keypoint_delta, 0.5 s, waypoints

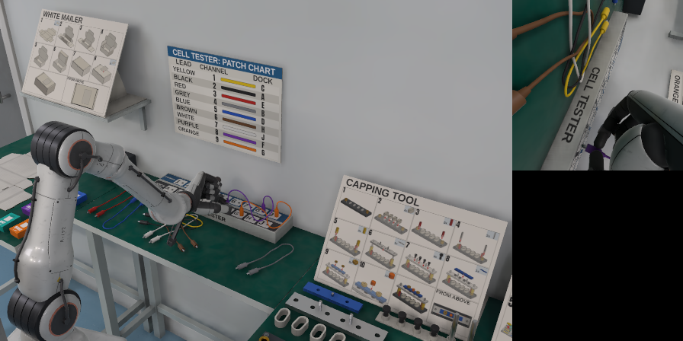R -94 911 1412, 84 40 37, -40 1 92, 0, tips 25 52 154, 27 79 157, 9 64 89, -14 61 79, -31 59 72. Base. Camera 983, 0 49 87, 100 1 0

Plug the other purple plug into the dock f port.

R507503507501501500501501500t500506497i501494496m500499500r499500500l501500501
